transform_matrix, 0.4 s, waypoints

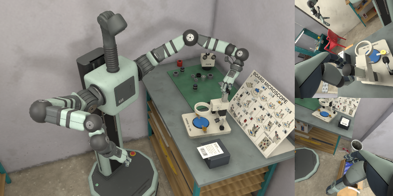R 379 -305 254, -48 5 -88, 71 60 -36, 81, tips 13 -10 103, 18 89 104, 3 90 105, -11 90 102. L 504 405 254, 4 2 -100, 1 100 2, 31, tips 13 -18 105, 20 -63 106, 5 -62 106, -8 -36 47. Base. Camera 1007 -756 1209, -53 56 -64, 75 67 -4
right matrix: -0.511 0.714 -0.479 0.379 0.796 0.603 0.050 -0.305 0.325 -0.356 -0.876 0.254; gripper: 0.081; thumb: 0.013 -0.010 0.103; index: 0.018 0.089 0.104; middle: 0.003 0.090 0.105; ring: -0.011 0.090 0.102
left matrix: -0.999 0.014 0.040 0.504 0.015 1.000 0.015 0.405 -0.039 0.016 -0.999 0.254; gripper: 0.031; thumb: 0.013 -0.018 0.105; index: 0.020 -0.063 0.106; middle: 0.005 -0.062 0.106; ring: -0.008 -0.036 0.047
base: 0.000 0.000 0.000

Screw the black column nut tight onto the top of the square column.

right matrix: -0.511 0.715 -0.478 0.378 0.796 0.603 0.051 -0.306 0.325 -0.354 -0.877 0.254; middle: 0.003 0.089 0.105
left matrix: -0.697 -0.712 0.090 0.503 -0.701 0.702 0.122 0.404 -0.150 0.021 -0.988 0.255; gripper: 0.043; thumb: 0.013 -0.011 0.104; index: 0.020 -0.067 0.106; middle: 0.005 -0.066 0.106; ring: -0.008 -0.035 0.051
